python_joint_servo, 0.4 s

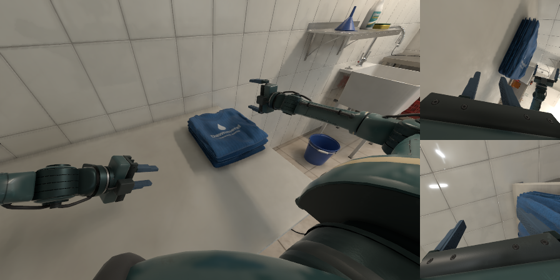R joints 45 80 -54 85 21 -4 -27, 609 -531 1008, 98 0 -18, -18 0 -98, 110. L joints 111 30 -132 115 -130 7 -42, 442 -10 914, 26 -72 -64, 21 -61 77, 41. Torso joints 359. Base. Head -28 40. Camera 104 -40 1297, 68 -36 -64, -47 -88 0
right.servo_j([0.785, 1.395, -0.936, 1.492, 0.371, -0.065, -0.471])
right.gripper.move(0.110)
left.servo_j([1.938, 0.532, -2.312, 2.012, -2.266, 0.114, -0.729])
left.gripper.move(0.041)
torso.move(0.359)
base.move(0.000, 0.000, 0.000)
head.move(-0.489, 0.698)

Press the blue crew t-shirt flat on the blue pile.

right.servo_j([0.599, 1.361, -0.729, 1.535, 0.268, -0.108, -0.414])
